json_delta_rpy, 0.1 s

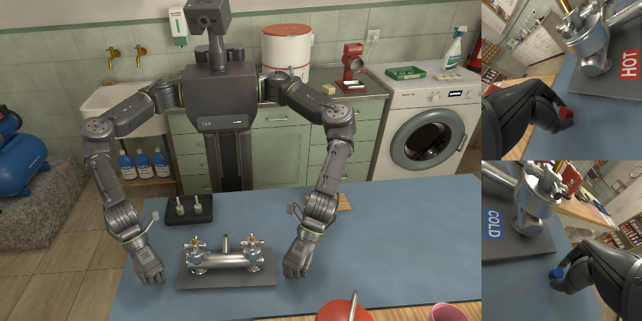R 654 -177 25, 0 0 -100, 78 63 0, 10, tips 12 20 105, 13 49 105, 5 37 56, -8 34 50, -18 33 46. L 660 178 25, 0 0 -100, -76 65 0, 9, tips 12 -22 104, 13 -50 105, 5 -37 55, -8 -34 49, -18 -33 44. Base. Camera 1136 67 735, -82 -1 -57, 3 100 -6

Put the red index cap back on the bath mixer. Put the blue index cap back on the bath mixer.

{"right": {"position": {"x": -2.0, "y": 7.1, "z": 21.3}, "rotation": {"roll": 0.0, "pitch": 0.1, "yaw": 0.4}, "grip": 0.00}, "left": {"position": {"x": -3.2, "y": -6.0, "z": 20.7}, "rotation": {"roll": 0.0, "pitch": 0.0, "yaw": -0.5}, "grip": 0.00, "middle": {"middle_x": 0.0, "middle_y": 0.0, "middle_z": -1.0}, "ring": {"ring_x": -0.9, "ring_y": -0.9, "ring_z": -1.7}, "little": {"little_x": -0.2, "little_y": -1.0, "little_z": -0.6}}}
